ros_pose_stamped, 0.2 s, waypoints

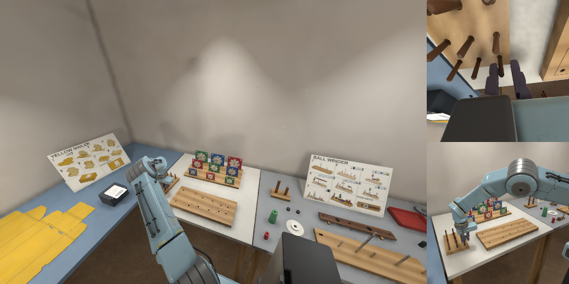R 539 -453 57, 0 0 -100, -100 -1 0, 20. Base. Camera -29 99 817, 30 -82 -50, -94 -34 0
pose: {position: {x: 0.5392, y: -0.4528, z: 0.0568}, orientation: {x: 0.709, y: -0.705, z: 0.001, w: 0.002}}
gripper: {position: 0.0202}
base: {forward: 0.0000, left: 0.0000, turn_left: 0.000}

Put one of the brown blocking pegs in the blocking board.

pose: {position: {x: 0.5387, y: -0.4532, z: 0.0568}, orientation: {x: 0.709, y: -0.705, z: 0.001, w: 0.002}}
base: {forward: 0.0001, left: 0.0000, turn_left: 0.000}
